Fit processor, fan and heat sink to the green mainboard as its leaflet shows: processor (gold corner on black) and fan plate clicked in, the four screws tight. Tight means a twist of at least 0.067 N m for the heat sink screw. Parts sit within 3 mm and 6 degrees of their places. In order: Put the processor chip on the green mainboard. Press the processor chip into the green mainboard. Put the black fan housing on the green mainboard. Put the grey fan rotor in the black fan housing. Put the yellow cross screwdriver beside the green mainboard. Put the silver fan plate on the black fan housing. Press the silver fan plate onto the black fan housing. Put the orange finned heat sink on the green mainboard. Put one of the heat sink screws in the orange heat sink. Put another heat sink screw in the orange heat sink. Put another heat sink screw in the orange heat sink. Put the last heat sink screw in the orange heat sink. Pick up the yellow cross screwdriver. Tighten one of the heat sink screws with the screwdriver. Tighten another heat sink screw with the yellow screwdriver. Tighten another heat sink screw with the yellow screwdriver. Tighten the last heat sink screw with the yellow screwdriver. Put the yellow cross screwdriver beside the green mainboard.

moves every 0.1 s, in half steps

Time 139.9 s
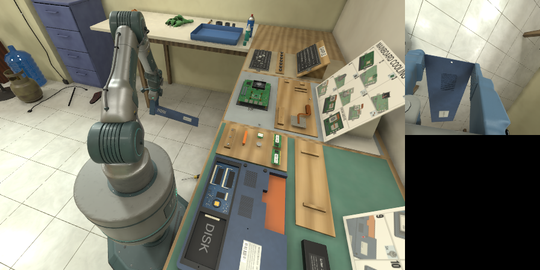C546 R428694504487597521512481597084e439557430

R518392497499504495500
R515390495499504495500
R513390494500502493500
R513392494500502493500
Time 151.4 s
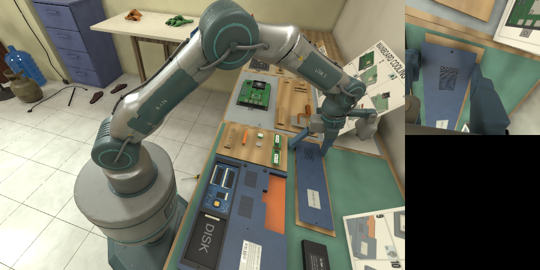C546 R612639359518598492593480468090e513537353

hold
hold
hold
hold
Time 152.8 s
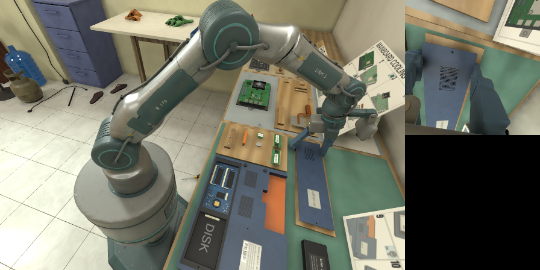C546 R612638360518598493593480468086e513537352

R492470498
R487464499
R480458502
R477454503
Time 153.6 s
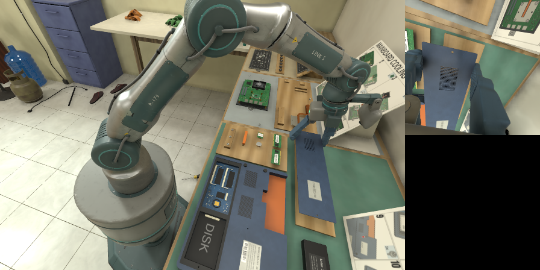C546 R607626360518598493593480468086e506531352

hold
hold
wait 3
R507516497
R516536496497500501500
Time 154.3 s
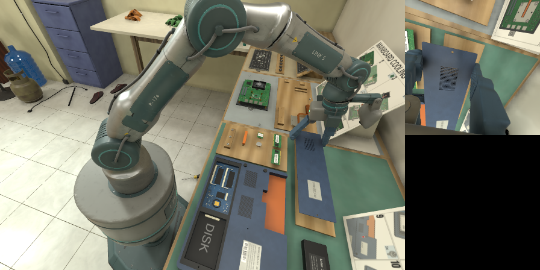C546 R607627360519598493593480468086e507531352

R522548495
R519542495499500502500
R511530497
R505518499
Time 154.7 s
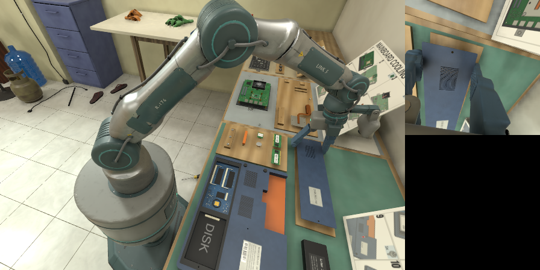C546 R611636359517598492593481468086e513537352

R501510498
R497508498
R497504498
hold
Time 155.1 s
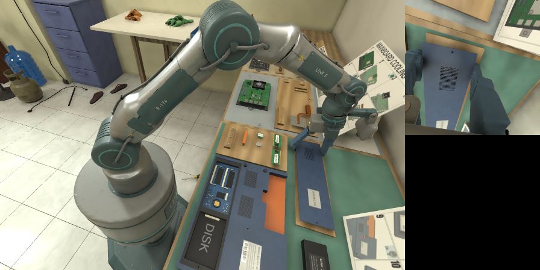C546 R612638359517598492593481469086e514537353

hold
hold
R498498499500500500510
hold
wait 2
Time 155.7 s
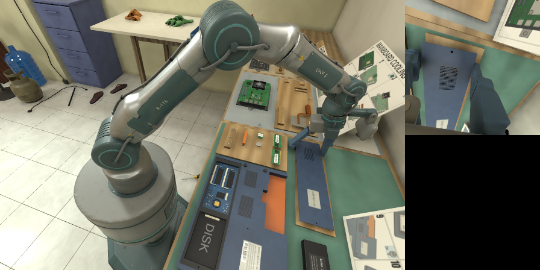C546 R612638359517598492593481469090e514537353

hold
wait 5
R498496496
R498498496501498498500
R496498495503496499500
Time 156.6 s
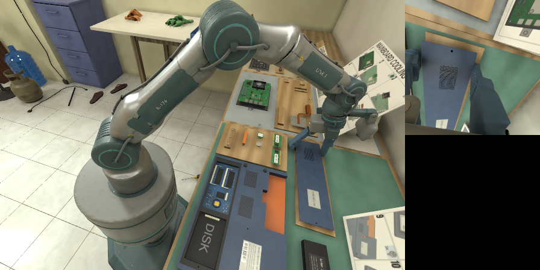C546 R612639359518598492593481469090e514537352

R496498495
hold
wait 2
R497496501501500498500
hold
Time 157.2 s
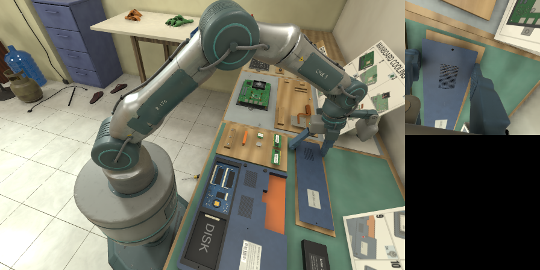C546 R611639359518598493593481470090e513537352

hold
R498498499
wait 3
R498496499500498500491
hold
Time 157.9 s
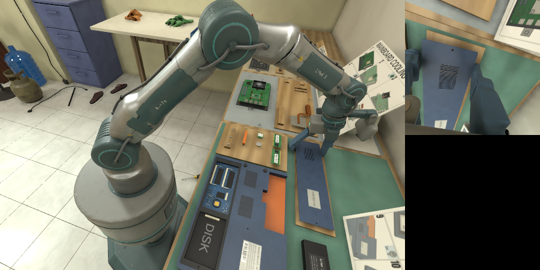C546 R612639359518598494594481471087e513537352

hold
hold
hold
R498498499500500500493
R498498499500500500504
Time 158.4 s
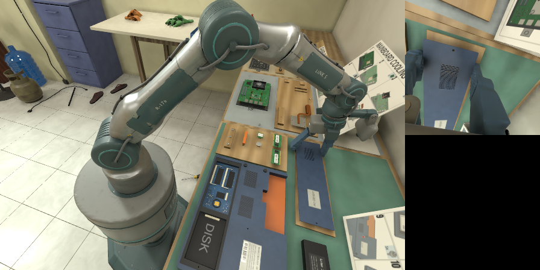C546 R612639359518598494594481471085e513537352

hold
hold
hold
hold
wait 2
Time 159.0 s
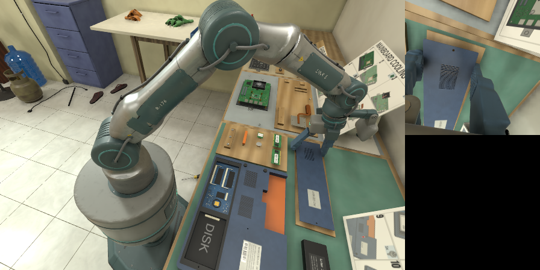C546 R612639359518598494594481471085e513537352

hold
hold
R497498498501500498490
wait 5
R498490499
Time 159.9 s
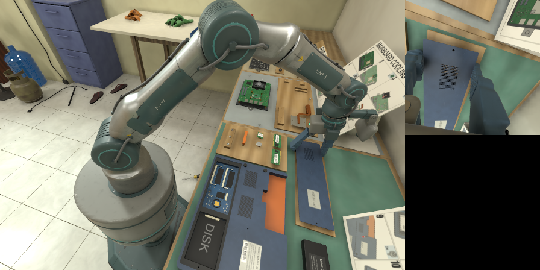C546 R611639359518598494594481471085e513537352

R498482499
R491468499
R483458501
R475448503
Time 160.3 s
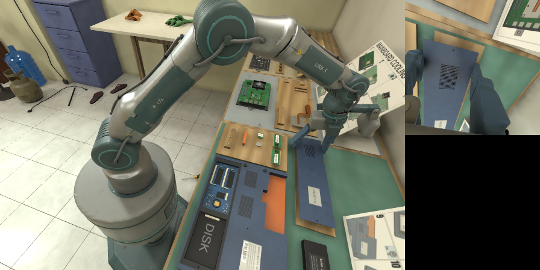C546 R610633359519598494594480471085e510534351

R473442502499500502500
R476450502
R481462500
R488478500
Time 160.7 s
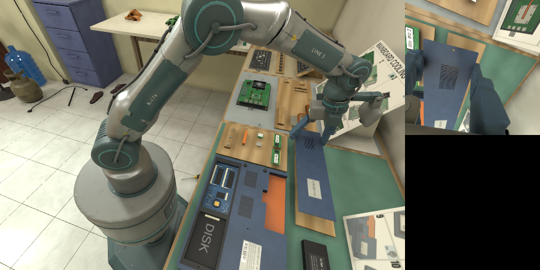C546 R605624360518598494594481471085e505529351

hold
hold
hold
hold
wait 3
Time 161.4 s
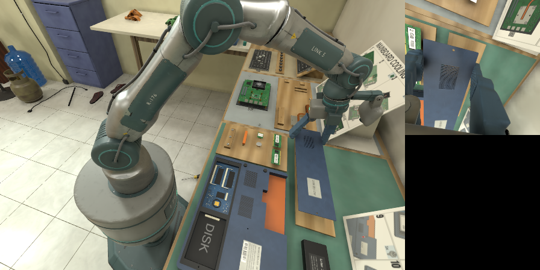C546 R605624360518598494594481471085e504529351

R474486519500496500500
R448476539500492500500
R432464555498488499500
R428464557499488502500
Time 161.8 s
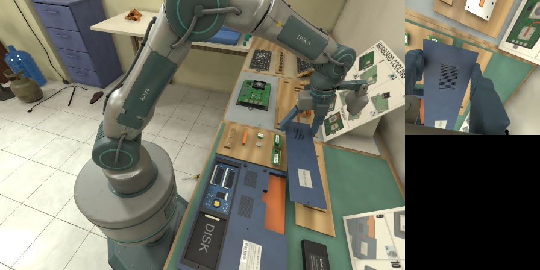C546 R596619368519598494595480476085e497524353

R427466559499488502500
R427466559501488503500
R429466560501486503500
R429470562501486503500
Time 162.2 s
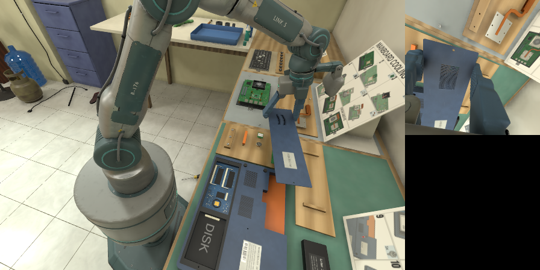C546 R582613380519598496597481485085e486518356

R429474567499484502500
R429478571499482502500
R430482577501480503500
R431488580502478501500
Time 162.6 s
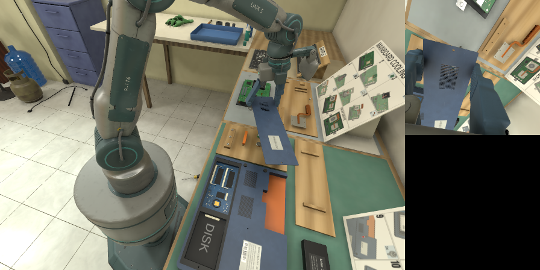C546 R568610395519598498598481497085e476514358

R433490583502476501500
R434492586502476501500
R436494587503476502500
R434496586503476502500
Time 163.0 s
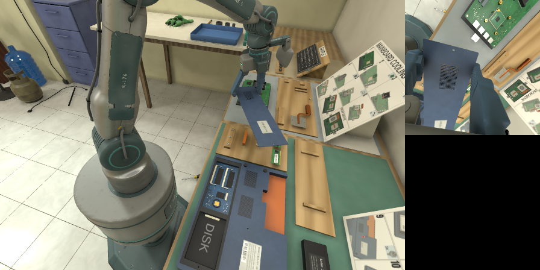C546 R555609412519598501597481513085e470513361

R434494586502474501500
R436494587502474501500
R436494587502474501500
R436496587502476501500
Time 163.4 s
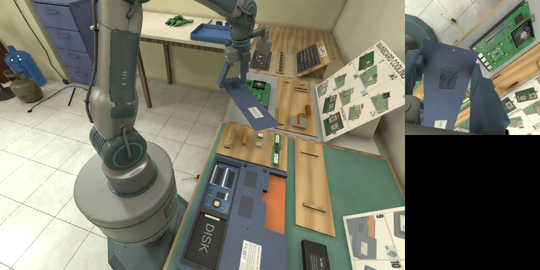C546 R543608430518598505593481530085e466512365

R434494586502476501500
R434494586502476501500
R434494586503476502500
R434496586503476502500
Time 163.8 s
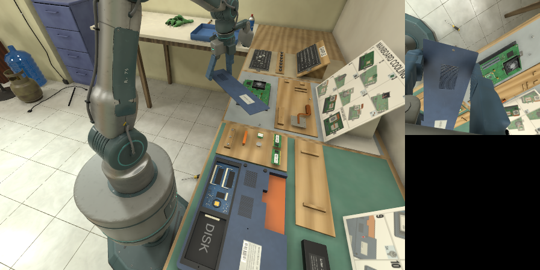C546 R530608447516598509587481545085e464513370

R431496582503474502500
R426500579502474501500
R420504573503474502500
R416510566503474502500
